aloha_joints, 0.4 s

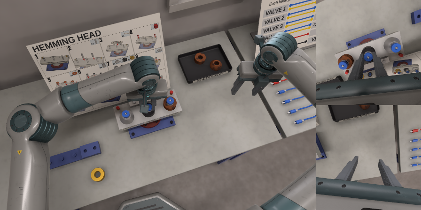R joints 114 73 -99 103 -80 102 -133, 519 -498 184, 0 0 -100, -27 -96 0, 66. L joints 95 -2 -81 83 94 -99 -102, 557 -141 147, 0 0 -100, 13 99 0, 26. Torso joints 642. Base. Camera 233 -95 959, 37 -9 -93, -24 -97 0
[1.661, -0.040, -1.411, 1.444, 1.638, -1.733, -1.773, 0.21, 1.998, 1.265, -1.726, 1.801, -1.388, 1.785, -2.322, 0.51, 0.642, 0.000, 0.000, 0.000]

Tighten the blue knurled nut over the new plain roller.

[1.661, -0.040, -1.411, 1.441, 1.639, -1.734, -1.737, 0.13, 1.997, 1.265, -1.726, 1.800, -1.388, 1.785, -2.323, 0.51, 0.641, 0.000, 0.000, 0.000]
